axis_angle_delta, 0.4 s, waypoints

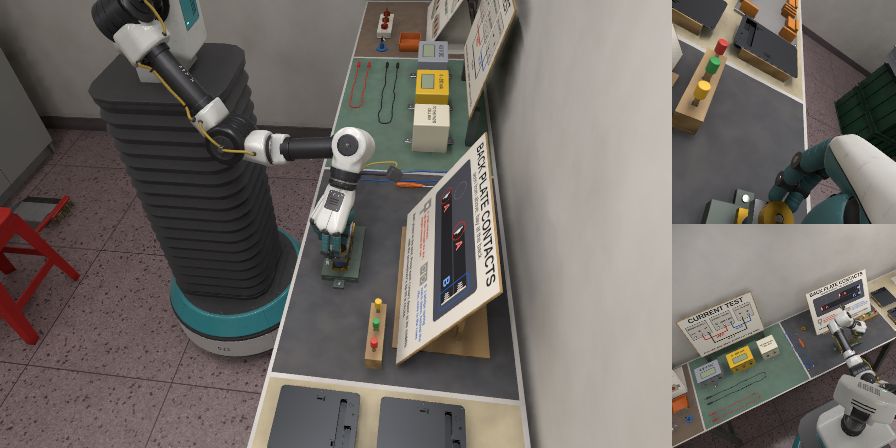R 487 -436 89, -1 0 -100, -32 -95 0, 23, tips 15 28 124, 24 65 125, 6 66 125, -10 42 56, -22 42 51. Base. Camera 624 -1134 877, -14 69 -71, 99 15 -5

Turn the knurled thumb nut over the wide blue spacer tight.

position: -0.1 -0.1 0.0; rotation: 0.01 0.00 1.00 40.4; gripper: 3.0; thumb: 0.0 -0.4 0.0; index: 0.0 0.3 0.0; middle: 0.0 0.4 0.0; ring: 0.0 0.0 0.0; little: 0.0 0.0 0.0
base: 0.0 0.0 0.0
